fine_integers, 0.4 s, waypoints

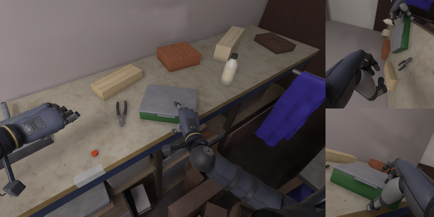R 516 -223 917, 74 6 -67, 65 -32 69, 66, tips 15 -9 124, 15 102 124, 6 43 74, -9 40 65, -21 39 60. L 527 132 1023, 68 -18 -71, -12 93 -35, 9, tips 18 -30 107, 18 -64 108, 6 -44 74, -10 -41 66, -21 -39 60. Camera 126 -27 1416, 65 -24 -72, -34 -94 0
51632,-22260,91730,20347,15059,9541,6650,1476,-894,12391,1469,10182,12428,640,4328,7424,-944,4023,6541,-2144,3899,5959,52748,13216,102251,-3096,23708,-3774,857,1780,-3024,10662,1771,-6378,10814,649,-4384,7377,-998,-4050,6618,-2106,-3928,5953

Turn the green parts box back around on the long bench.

51695,-27624,94263,21639,17241,9116,7164,1485,-1231,12327,1481,10607,12434,633,4403,7436,-946,4022,6552,-2107,3906,5916,52764,13152,102232,-3092,23710,-3766,814,1794,-2990,10672,1771,-6368,10806,646,-4355,7365,-1003,-4063,6591,-2109,-3956,5902
